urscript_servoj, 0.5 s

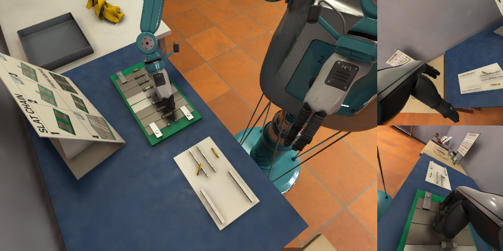R joints 58 99 -98 106 144 -30 -77, 276 -428 47, -11 16 -98, 77 64 2, 5, tips 17 33 107, 18 61 108, 7 43 74. L joints 101 -1 -76 117 67 -115 109, 341 -58 322, 0 0 -100, -100 0 0, 96, tips 15 12 123, 21 -106 124, 4 -106 125. Torso joints 373. Base. Camera 644 -133 702, -42 -26 -87, -50 87 -2
servoj([1.0065, 1.7329, -1.7166, 1.8540, 2.5102, -0.5179, -1.3514]) # right
rq_move(243) # right
set_thumb([0.017, 0.033, 0.107]) # right
set_index([0.018, 0.061, 0.108]) # right
set_middle([0.007, 0.043, 0.074]) # right
servoj([1.7698, -0.0112, -1.3238, 2.0389, 1.1757, -2.0052, 1.8953]) # left
rq_move(0) # left
set_thumb([0.015, 0.012, 0.123]) # left
set_index([0.021, -0.106, 0.124]) # left
set_middle([0.004, -0.106, 0.125]) # left
set_torso([0.373])
set_base([0.000, 0.000, 0.0000])

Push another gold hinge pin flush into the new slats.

servoj([0.7965, 1.7081, -1.5259, 2.0728, 2.0912, -0.2036, -0.7575]) # right
rq_move(242) # right
set_thumb([0.017, 0.032, 0.107]) # right
servoj([1.7696, -0.0103, -1.3236, 2.0396, 1.1753, -2.0051, 1.8949]) # left
